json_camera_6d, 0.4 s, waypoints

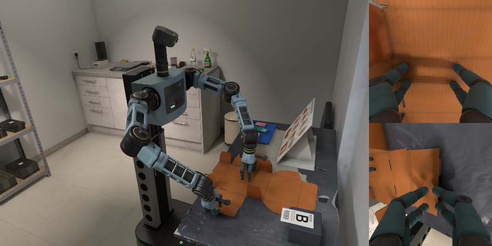R 135 369 1177, 30 58 75, -37 80 -47, 6, tips 19 -11 131, 19 11 131, -19 17 133, -19 -11 132. L 337 266 1401, 7 91 41, -48 39 -79, 80, tips 18 48 131, 19 -48 131, -19 -48 131, -19 47 131. Base. Camera 856, -7 -91 -41
{"right": {"position": [0.135, 0.369, 1.177], "rotation": [0.879, 0.138, -0.456, -0.370, 0.800, -0.472], "gripper": 0.006, "thumb": [0.019, -0.011, 0.131], "index": [0.019, 0.011, 0.131], "middle": [-0.019, 0.017, 0.133], "ring": [-0.019, -0.011, 0.132]}, "left": {"position": [0.337, 0.266, 1.401], "rotation": [0.875, 0.146, -0.462, -0.480, 0.391, -0.785], "gripper": 0.080, "thumb": [0.018, 0.048, 0.131], "index": [0.019, -0.048, 0.131], "middle": [-0.019, -0.048, 0.131], "ring": [-0.019, 0.047, 0.131]}, "base": [0.000, 0.000, 0.000]}

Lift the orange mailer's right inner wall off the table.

{"right": {"position": [0.148, 0.313, 1.182], "rotation": [0.878, 0.143, -0.456, -0.406, 0.728, -0.553], "gripper": 0.006, "thumb": [0.019, -0.011, 0.131], "index": [0.019, 0.011, 0.132], "middle": [-0.019, 0.004, 0.130], "ring": [-0.019, -0.011, 0.132]}, "left": {"position": [0.338, 0.272, 1.406], "rotation": [0.875, 0.142, -0.462, -0.478, 0.395, -0.784], "gripper": 0.078, "thumb": [0.018, 0.047, 0.131], "index": [0.019, -0.047, 0.131], "middle": [-0.019, -0.048, 0.131], "ring": [-0.019, 0.049, 0.132]}, "base": [0.000, 0.000, 0.000]}
